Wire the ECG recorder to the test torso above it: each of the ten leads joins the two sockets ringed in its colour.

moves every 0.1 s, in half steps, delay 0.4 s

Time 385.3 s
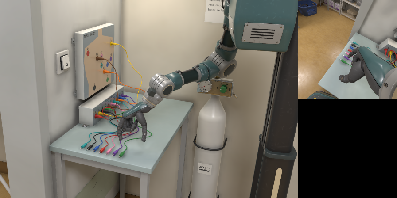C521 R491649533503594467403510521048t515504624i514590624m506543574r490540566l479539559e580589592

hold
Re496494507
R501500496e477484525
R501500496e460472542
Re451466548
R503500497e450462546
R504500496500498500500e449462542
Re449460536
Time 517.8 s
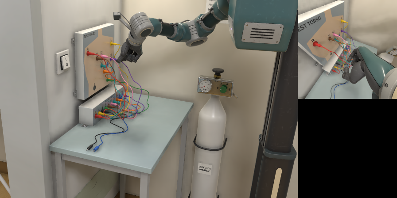C521 R476594589451587503522509597009t517529606i517565608m506543574r490540566l479539560e552563615

R515544452501462496500
R510544453503462497500
R508544456503462497500
R506544458503462497500t500497500i500503500
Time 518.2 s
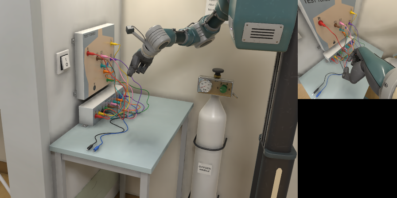C521 R484604577455589491496507600009t517529606i517565608m506543574r490540566l479539560e560564617

R503542460503460497500t500491501i499508500
R500540460503460497500t498487502i498513500e501492504
R496538462503462497500t497484508i498516508
R492536463503462497500t498485514i498517517
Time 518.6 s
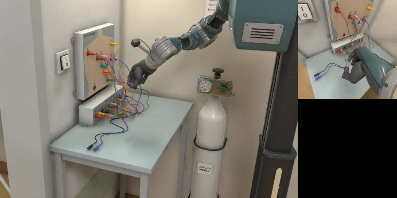C521 R486614568461590481469506595010t517529606i517565608m506543574r490540566l479539560e562565617

R488536465503462497500t500488514
R485534464503462497500
R481532466503462497500i501499501
R476528467503462497500
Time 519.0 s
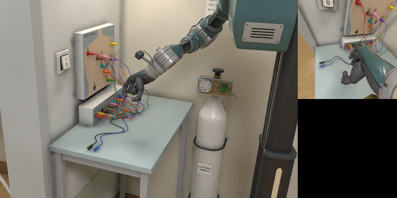C521 R486622560470592474444505583034t515514612i515582614m506543574r490540566l479539560e563565617

R472526469503462497500
R468526467501462496500e463492494
R459528467503462497500
R451530470503462497500
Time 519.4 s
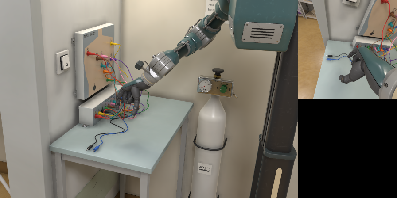C521 R482630554481593469424506565047t515504624i515590625m506543574r490540566l479539560e560565616

R449536471503466497500
R451540475501472499500
R463542480501480499500
R476538487501488499500
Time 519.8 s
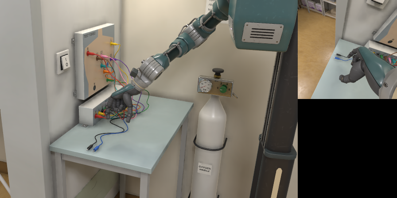C521 R475636547493594466409508542047t515504624i515589625m506543574r490540566l479539560e553565614

R489530494500494500500
R497520497
R501510499
R501504499
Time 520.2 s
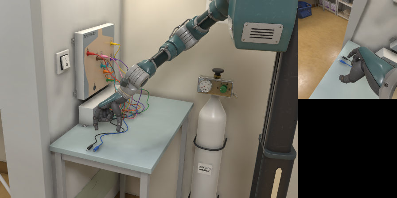C521 R466645543501594467403510524047t515504624i515589625m506543574r490540566l479539560e544566608

hold
hold
hold
R501506496
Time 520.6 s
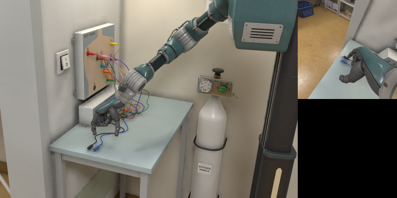C521 R465648543501594466403509523047t515504624i515589625m506543574r490540566l479539560e542567606

R501514496
R501524499e496506490
R501530499501500501500e496508487
R500536497
R501538496
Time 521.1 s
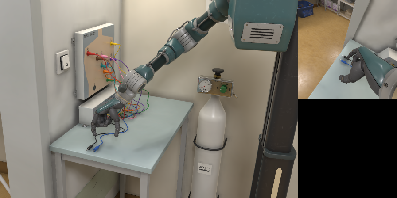C521 R465650543501594466403509523047t515504624i515589625m506543574r490540566l479539560e542568606

R501532499
R501522499
R501514499
R500506497
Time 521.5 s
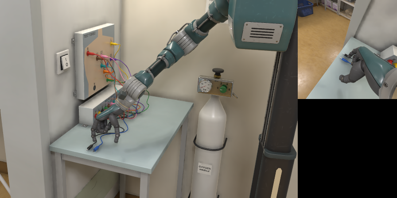C521 R465656543501594467403509523047t515504624i515589625m506543574r490540566l479539560e542570603

R501502499
hold
Rt500501498i500498495
Rt500504498i500497500
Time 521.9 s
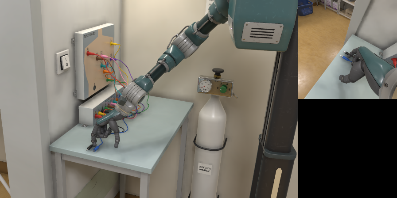C521 R465661543501594467403509523047t515504624i515589625m506543574r490540566l479539560e542572600

R501500499t500513499i500488500m501500498r500500499l500500499
Rt500501497i500500498m501500500r500500501l501500500
Rt500502501i500496498m500500499r500500499l500500499
Rt500500502i500499499m500500498l500500498
R501500496t500505499i500495498m500500497r500500497
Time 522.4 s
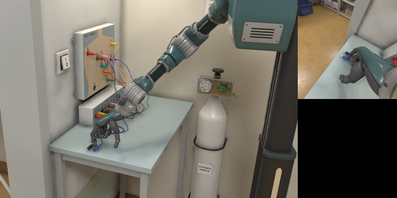C521 R465661543501594467403509523044t515506622i515587622m506543574r490540566l479539560e542573600

R501504496t500498493i500502494m500500502r500500501l500500501
R503508494i500502492m500500503
R503510494500502503500t500497494i500502493
R501512493501502504500t500503491i500498492
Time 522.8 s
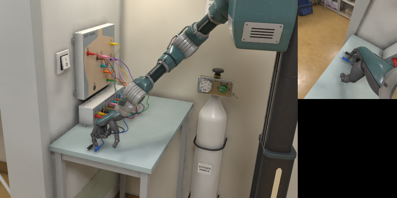C521 R465661543501594467403509523036t515511623i515581622m506543573r490540565l479539558e542573600

R503514494503500506500t500505491i500497494
R500512494501500507500t500506497i501495498m500500499
R500510494501500507500t501516497i502486496m500500497r500501498l500500498
R503510494501500507500t502519496i503483494r500500497l501500497
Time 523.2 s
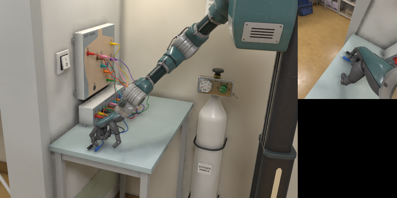C521 R465663542500594467403508523037t515510616i515581613m506543574r490540566l479539559e543574599

R500506497501500507500t501516493i502486494m500500497r500500497
R501504499t500494499i499506503m500500502r500500502l500500502
R501500499501500504500m500500502r500500502l500500502
Ri498512505m500500502
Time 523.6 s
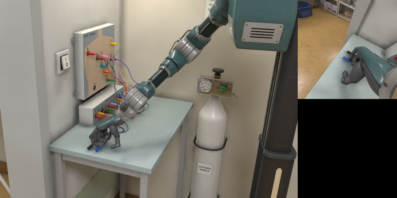C521 R465665542496595468403504523024t516519609i517573608m506543573r490540565l478539559e545577597

Ri499508504m500500501r500500501l500500501
Rt500501501i500499502
R501500496t500504500i500495500
Rt501505500i501494499
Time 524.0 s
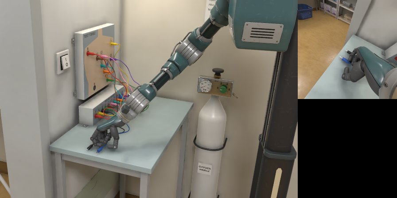C521 R464666542492595469403500523015t517525606i518568605m506543573r490540565l479539559e547578596

Rt500503499i500497498
Rt501509497i502491496m500500498r500500498l500501498
Rt502516494i503484493m500500497r500500497l501500497
Rt500499501i500501501m500500501r500500501l500500501
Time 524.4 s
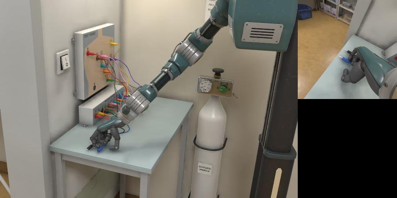C521 R464667541492595469403500523019t517523607i517571609m506543574r490540566l479539559e547579595

Rl500500502
Ri498510505l500500502
hold
hold
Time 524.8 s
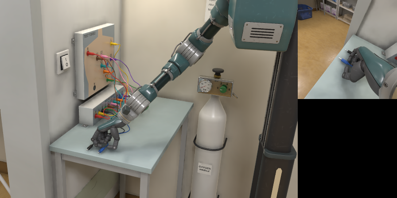C521 R465667541492595469403500523003t518534604i519560604m506543572r490540564l479539558e547579595

Ri500499500
hold
hold
R500498494
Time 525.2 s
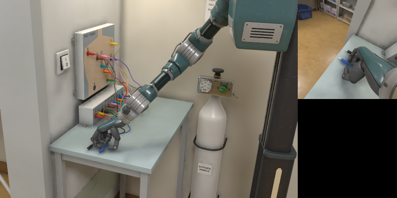C521 R465667541492595469403500523013t517527606i517567608m506543574r490540566l479539560e547579595

R499500490
R497500486499500499500
R499502490
R501504496
R503506500
R501506499
R501506499
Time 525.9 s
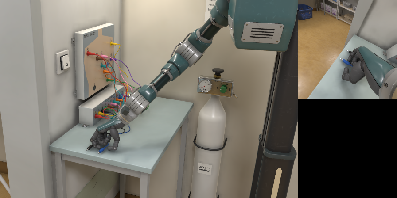C521 R464667539493595468403500523013t517527606i517567608m506543574r490540566l479539560e546579594

R501506499e493498499
R501498499i500501500e499500501
R501498499
hold
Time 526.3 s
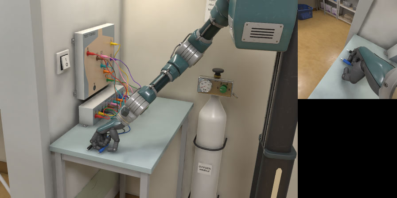C521 R464668540493594468403500523013t517527606i517567608m506543574r490540566l479539560e546580594

hold
hold
hold
Rt500505500i500495500
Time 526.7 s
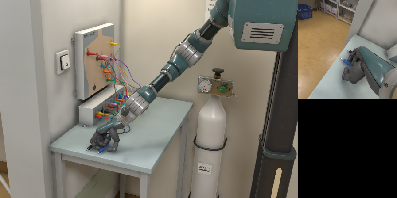C521 R464668540493595468403501523013t517527606i517567608m506543574r490540566l479539560e546580594

hold
Ri500495500
Ri501495500
Ri501495500
Rt501501500i501495500
Rt500503500i500495500
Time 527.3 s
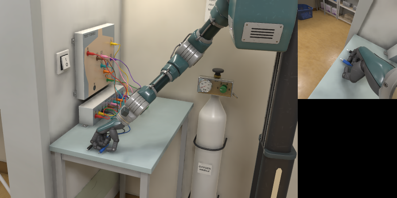C521 R464668540493595468403501523007t517531606i518563608m506543574r490540566l479539560e546580594

Rt500504500i500495500
Rt500501499i500498498
Rt501507496i502493495m500500498r500500498l500500498
Rt502513492i503488491m500500497r500500497l501500497
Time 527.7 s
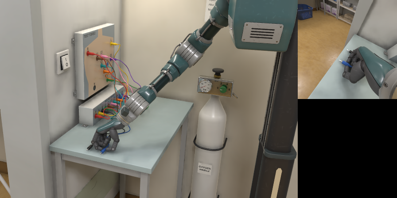C521 R464668540493595468403501523003t518533606i519558608m506543574r490540566l479539560e546580594

Rt502514492i503487492m500500497
Rt502514492i503486492m500500497r500500497l501501497
Rt502514493m500500497r500500497
Rm500500497l500500498
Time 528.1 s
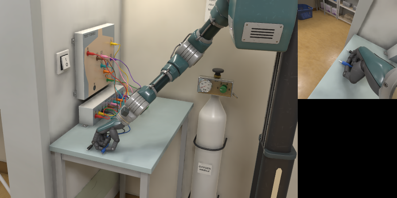C521 R464668540493595468403501523000t517534606i519556607m506543573r490540565l479539559e546580594

Rm500500497r499500497l500500498
hold
Rm500500497r500501497l500501498
hold
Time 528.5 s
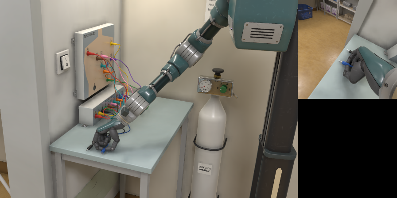C521 R464668540493595468403501523000t517535605i519555607m507543569r491540561l479540555e546580594

R501498499
R501492499m500501498r500501498l500501498
R501480499500502500500
R500464500499506499500
R500450506496514499500m500501499r499502499
R501438513493524499500
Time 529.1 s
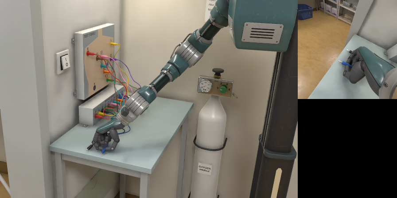C521 R464668540493595468403501523000t517535606i519555608m507543565r490541558l479541552e546580594

R507436521490532498500
R512440527487534498500e525488529
R517450534486536497500
R519460540487538496500
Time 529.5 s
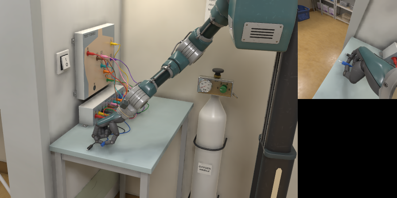C521 R464660540491594467405502530000t517535606i519555608m507545563r490543556l478542551e547578597

R522468545489538497500
R525470551489538497500
R529474558489538497500e539486532
R532476564487538498500e539480534
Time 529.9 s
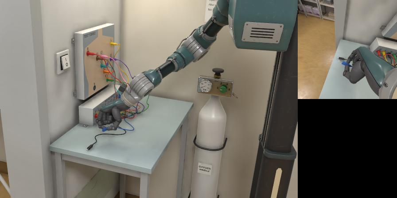C521 R466648547483591462415507552000t517535606i519555608m507545563r490543556l478542551e553576603

R535478570487538498500
R537478575487538496500
R537480581487536496500
R539480585489536497500
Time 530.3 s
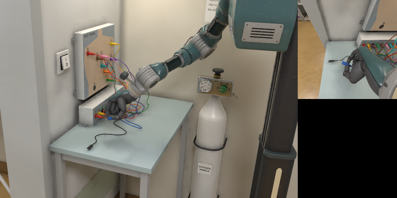C521 R471642558474588460433513573000t517535606i519555608m507545563r490543556l478542551e561575608

R540480590489538497500e542454540
R541480591489538497500e541446541
R541480597489538497500e539442540
R543482598487538496500e539440537
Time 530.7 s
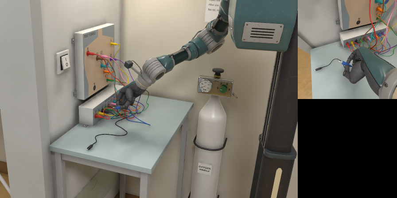C521 R478637575465585461455521587000t517535606i519555608m507545563r490543556l478542551e570570615

R541480599487538496500e535434536
R539478599487538498500e529430533
R536474599489538497500t502515492i503485491
R531470598489536497500
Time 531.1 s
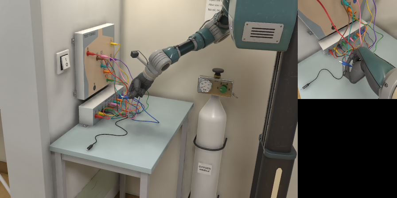C521 R486633595456582465480529594000t517535606i519555608m507545563r490543556l478542551e579560623

R522464596489536497500
R506460595489536497500
R479454590490532496500
R447456577494524497500
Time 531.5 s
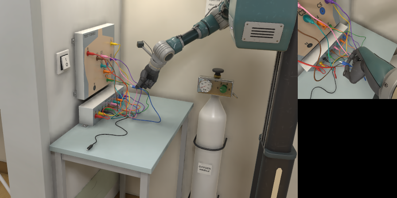C521 R493628616448580471506538592000t517535606i519555608m507545563r490543556l478542551e585546630

R426466561496516499500
R419478546
R425486532
R440492519
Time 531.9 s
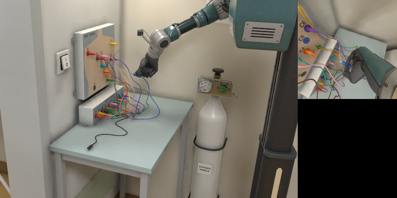C521 R491619636443579478529544585000t517535606i519555608m507545563r490543556l478542551e586536633

R459496512
R473498510
R483498505
R490498501
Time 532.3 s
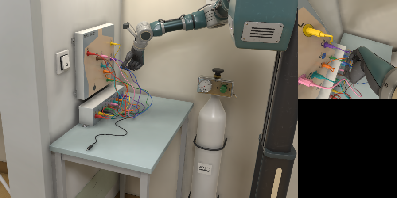C521 R475615645442579479533546582000t517535606i519555608m507545563r490543556l478542551e576546630

hold
R500498497
hold
hold
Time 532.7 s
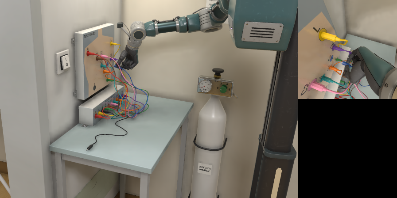C521 R470615647442579479533546582000t517535606i519555608m507545563r490543556l478542551e570550627

hold
R496496501500498497500
R489494506499498493500
R483494508497496491500
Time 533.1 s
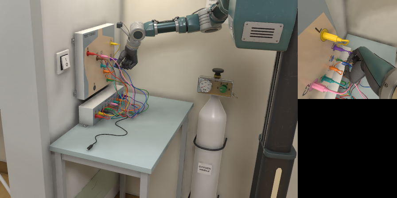C521 R469615647442579479533546582000t517535606i519555608m507545563r490543556l478542551e570550627

R482494507499496493500
R487496504499498496500
R490498501
R492500500
R492498500
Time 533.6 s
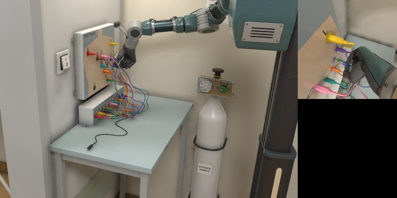C521 R467615649445581477534546582000t517535606i519555608m507545563r490543556l478542551e566551626

R494494500
hold
R500494497
R499494499
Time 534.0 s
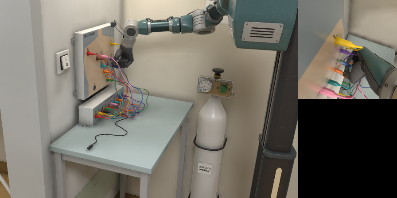C521 R465615650447581476534546582000t517535606i519555608m507545563r490543556l478542551e563552625

R497494497
R496496499
R494496497
R494498497
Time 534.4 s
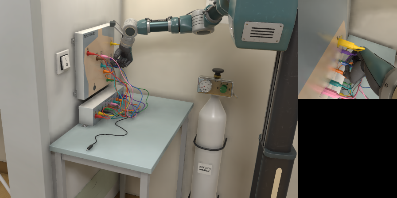C521 R464615650447581476534546582000t517535606i519555608m507545563r490543556l478542551e562552625

R494498497
hold
R496496499
hold
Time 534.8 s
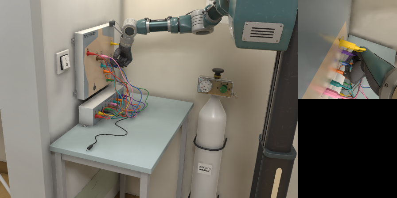C521 R464614651447582476534546582000t516535606i519555608m507545563r490543556l478542551e561553624

hold
hold
R499496496503502503500t505523486i505478484r500500501l500500501
R500494494503504506500t505527481i506475479
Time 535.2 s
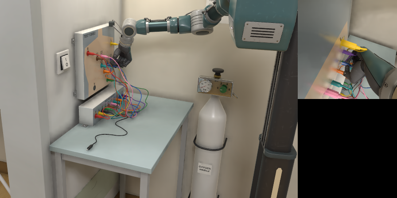C521 R463615651447582476534546582000t516535606i519555608m507545563r490543556l478542551e561553624

R500494497504506507500t505528480i506474478
R499494499504506507500r500500499
R496492499504508507500t506528479i507473477l500500499e500496503
R492490500503508509500
